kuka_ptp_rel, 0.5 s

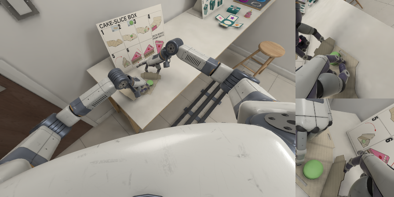R joints 48 40 -55 87 76 -61 -30, 580 -163 836, -1 -3 -100, 47 88 -3, 83, tips 15 17 125, 24 76 126, 4 153 102, -10 40 66, -21 39 59. L joints 41 19 -64 102 42 -68 7, 464 -53 813, -3 4 -100, -50 86 5, 0, tips 33 -78 95, 29 -110 121, 5 -40 64, -10 -37 59, -22 -37 55. Torso joints 701. Base. Head -14 62. Camera 111 -15 1393, 46 -11 -88, -24 -97 0

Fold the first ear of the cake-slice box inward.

R: PTP_REL {A1 2.81, A2 -5.87, A3 -3.76, A4 -5.07, A5 1.69, A6 -1.87, A7 -6.60}
R: GRIP(82.5)
L: PTP_REL {A1 0.14, A2 -0.06, A3 0.04, A4 0.21, A5 0.02, A6 -0.30, A7 0.17}
L: SET_index({index_x 0.6, index_y -0.9, index_z -0.5})
SET_torso({t1 -1.9})
